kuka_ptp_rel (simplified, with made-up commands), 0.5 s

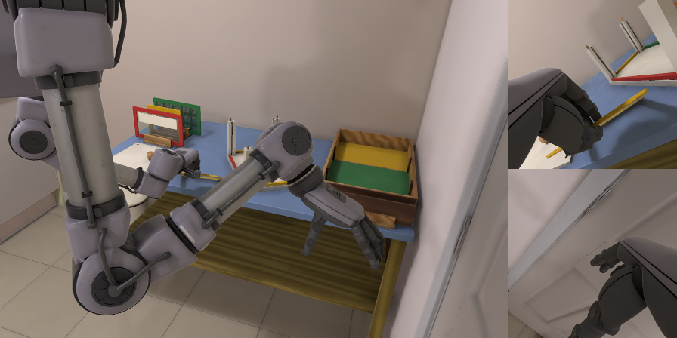R joints -5 12 127 158 92 -149, 420 -296 225, -2 -20 -98, 80 -59 11, 96, tips 15 -12 123, 26 105 124, 5 106 125, -16 106 122, -40 102 103. L joints -24 -3 85 -84 -49 107, 329 353 72, 26 38 -89, -50 -73 -46, 2, tips 15 -39 122, 21 -56 125, 5 -57 124, -12 -56 121, -29 -53 110. Torso joints 706. Base. Camera 45 -731 673, 37 81 -46, 92 -40 4

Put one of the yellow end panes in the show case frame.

R: PTP_REL {A1 -0.01, A2 -0.05, A3 0.00, A4 -0.03, A5 -0.01, A6 -0.02}
L: PTP_REL {A1 2.86, A2 2.36, A3 23.16, A4 40.16, A5 -15.94, A6 -39.35}
L: GRIP(0.0)
L: SET_thumb({thumb_x 0.5, thumb_y -4.6, thumb_z -1.7})
L: SET_index({index_x -1.1, index_y 5.4, index_z -1.8})
L: SET_middle({middle_x 0.0, middle_y 2.8, middle_z -0.5})
L: SET_little({little_x 0.2, little_y 0.9, little_z 0.0})
